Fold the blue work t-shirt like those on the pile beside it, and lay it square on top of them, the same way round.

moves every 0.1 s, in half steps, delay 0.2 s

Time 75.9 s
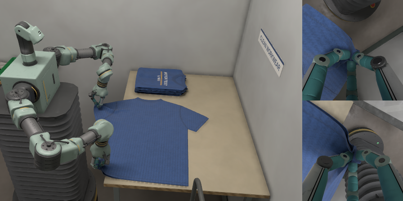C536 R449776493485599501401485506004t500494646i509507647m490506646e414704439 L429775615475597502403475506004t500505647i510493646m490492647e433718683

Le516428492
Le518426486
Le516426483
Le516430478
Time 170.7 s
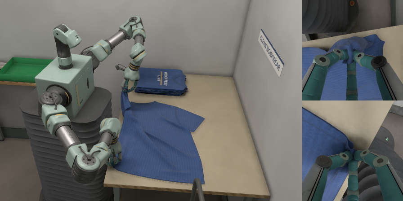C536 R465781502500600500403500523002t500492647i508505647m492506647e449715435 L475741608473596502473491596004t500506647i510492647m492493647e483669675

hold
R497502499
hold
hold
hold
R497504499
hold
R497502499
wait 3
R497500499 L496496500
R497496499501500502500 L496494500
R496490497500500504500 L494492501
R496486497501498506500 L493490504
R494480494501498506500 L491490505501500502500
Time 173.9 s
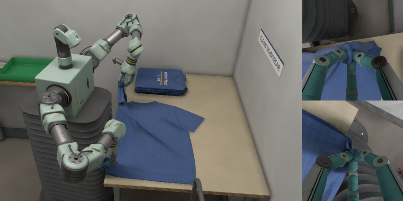C536 R454773492472596502405471509002t500492647i508505647m492506647e440707429 L470733611469595502473489596004t500506647i510492647m492493647e478666679

R481498485501496506500 L493492504
hold
R493498495
hold
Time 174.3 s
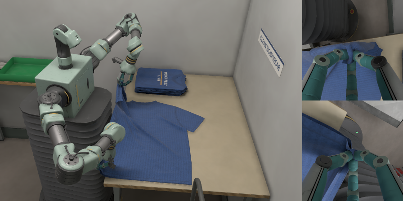C536 R451772488466594503406466506002t500492647i508505647m492506647e436706427 L469732612468595502473489596004t500506647i510492647m492493647e477666679

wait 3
R498498501
hold
hold
R497498499
R495498496 L499496498
R494498492501500502500 L498496496
R491498487 L497496495
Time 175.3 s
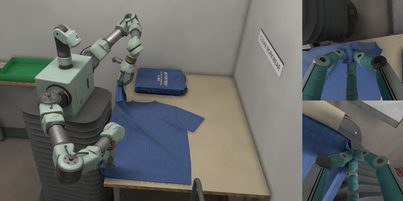C536 R450772488466594502406466506002t500492647i508505647m492506647e436706427 L468732612468595502473489596004t500506647i510492647m492493647e477666679

R488498486499500503500 L496496493499500503500
R487498484499500503500 L498496492
R486500482 L498494492
R486500482499500503500 L499496494
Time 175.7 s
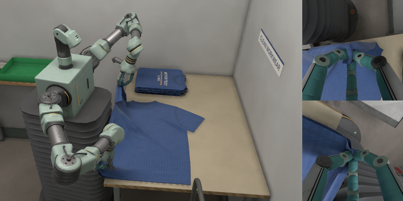C536 R449772486465594503407465506002t500492647i508505647m492506647e434706426 L468732611468595502473489596004t500506647i510492647m492493647e477665679

R486500482499500503500 L496496493
R487498484 L496496493500502500500
R490498485501500502500 L497496495
R491498487501500502500 L498496496
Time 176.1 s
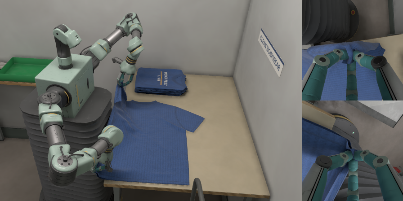C536 R447773484464593502407464506002t500492647i508505647m492506647e431706424 L468731610467594502473489596004t500506647i510492647m492493647e478665678

hold
R495498496 L497496499
hold
R497498499
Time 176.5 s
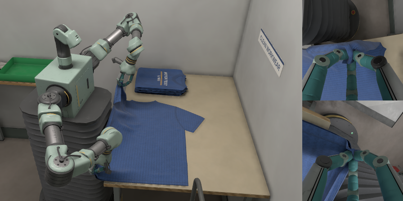C536 R446773482463593503407463506002t500492647i508505647m492506647e428705423 L468731609467594502474489596004t500506647i510492647m492493647e479664676

L498498501
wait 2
R502496499
R504494500499498503500
R512492501 L498498501
R516490500498500505500 L497500499
